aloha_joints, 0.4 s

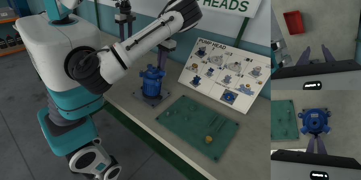R joints 119 16 -124 84 -58 70 58, 506 -87 158, 1 0 -100, 7 100 0, 12. L joints 118 40 -111 93 -69 88 -35, 488 216 219, 0 0 -100, 99 12 0, 52. Torso joints 373. Base. Camera -101 -614 625, 49 61 -63, 78 -62 1
[2.067, 0.701, -1.932, 1.615, -1.200, 1.528, -0.616, 0.41, 2.075, 0.271, -2.172, 1.458, -1.008, 1.225, 1.007, 0.10, 0.373, 0.000, 0.000, 0.000]

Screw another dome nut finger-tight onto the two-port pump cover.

[2.068, 0.699, -1.931, 1.612, -1.199, 1.530, -0.617, 0.41, 2.110, 0.248, -2.234, 1.457, -0.945, 1.188, 1.924, 0.00, 0.372, 0.000, 0.000, 0.000]
